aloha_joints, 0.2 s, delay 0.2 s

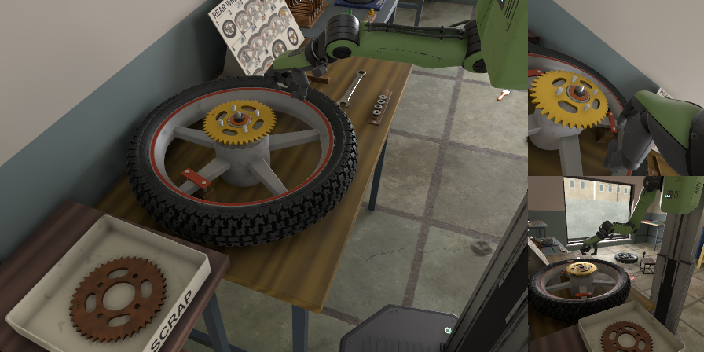R joints -11 28 114 -63 35, 452 -332 189, 13 -11 -99, 92 -35 16, 17, tips 17 23 107, 17 68 108, 6 44 74, -10 41 66. Torso joints 896. Base. Camera 287 535 777, 19 -69 -70, -98 -21 -6
[-0.186, 0.491, 1.986, -1.094, 0.619, 0.18, 0.017, 0.023, 0.107, 0.017, 0.068, 0.108, 0.006, 0.044, 0.074, -0.010, 0.041, 0.066, 0.896, 0.000, 0.000, 0.000]

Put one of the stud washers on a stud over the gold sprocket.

[-0.484, 0.775, 1.991, -0.890, 1.023, 0.09, 0.018, 0.031, 0.104, 0.018, 0.061, 0.106, 0.006, 0.044, 0.073, -0.010, 0.041, 0.065, 0.896, 0.000, 0.000, 0.000]
